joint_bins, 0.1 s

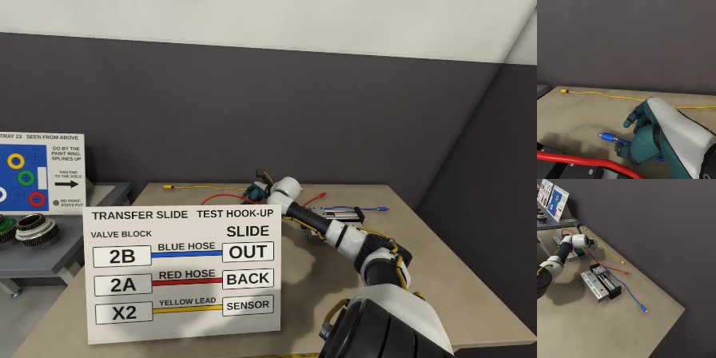R joints 3 61 97 49 -38 74, 547 -504 51, 51 49 -71, 69 -72 0, 16, tips 15 25 124, 15 69 125, 6 44 74, -10 40 66, -22 39 59. Torso joints 300. Base. Head -50 30. Camera 85 -75 560, 53 -66 -54, -76 -65 5

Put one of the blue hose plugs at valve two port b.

136 117 124 122 121 123 44 128 128 128 128 128 128 128 128 128 128 128 128 128 128 128 128 128 128 128 128 128
